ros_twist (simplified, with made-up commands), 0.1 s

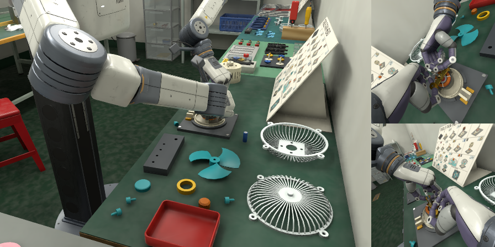R 425 -21 70, -60 51 -62, 64 77 1, 0, tips 20 39 105, 20 50 106, 6 44 71, -10 41 63, -22 39 57. L 433 34 60, -1 0 -100, -90 44 1, 5, tips 20 -33 107, 18 -60 108, 6 -45 63, -10 -43 56, -22 -42 51. Base. Camera 628 -820 459, -28 83 -48, 95 32 0

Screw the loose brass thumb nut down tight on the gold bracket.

right_twist: {linear: {x: 0.000, y: 0.000, z: 0.000}, angular: {x: 0.00, y: 0.00, z: 0.00}}
right_gripper: {position: 0.000}
right_thumb: {thumb_x: 0.000, thumb_y: 0.000, thumb_z: 0.000}
right_index: {index_x: 0.000, index_y: 0.000, index_z: 0.000}
right_middle: {middle_x: 0.000, middle_y: 0.000, middle_z: 0.000}
right_ring: {ring_x: 0.000, ring_y: 0.000, ring_z: 0.000}
right_little: {little_x: 0.000, little_y: 0.000, little_z: 0.000}
left_twist: {linear: {x: 0.000, y: 0.000, z: 0.000}, angular: {x: 0.00, y: 0.00, z: 0.00}}
left_gripper: {position: 0.008}
left_thumb: {thumb_x: -0.005, thumb_y: 0.026, thumb_z: 0.000}
left_index: {index_x: -0.005, index_y: -0.025, index_z: 0.001}
left_middle: {middle_x: 0.000, middle_y: 0.000, middle_z: 0.000}
left_ring: {ring_x: 0.000, ring_y: 0.000, ring_z: 0.000}
left_little: {little_x: 0.000, little_y: 0.000, little_z: 0.000}
cmd_vel: {linear: {x: 0.000, y: 0.000}, angular: {z: 0.00}}
